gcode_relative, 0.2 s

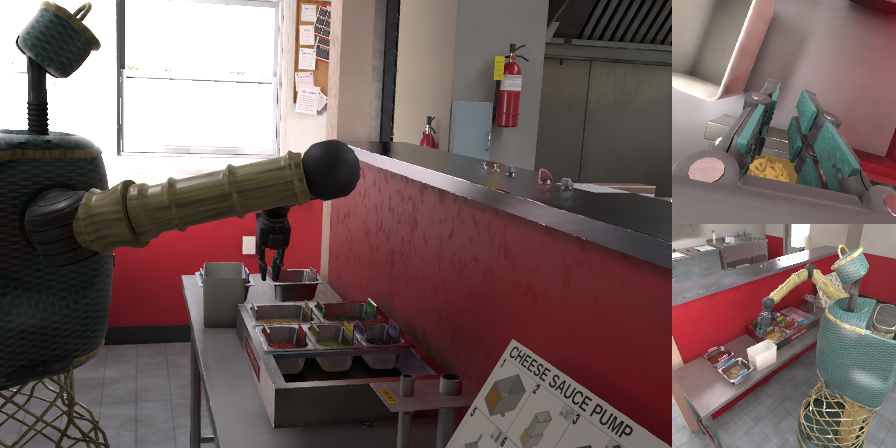R 622 50 159, 9 35 -93, 97 -23 0, 21. Camera -186 -1732 630, 48 86 -17, 87 -48 4

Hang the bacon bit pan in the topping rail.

G91 G1 X20.5 Y43.3 Z0.1 A-0.1 B-0.1 C0.3 S21.0
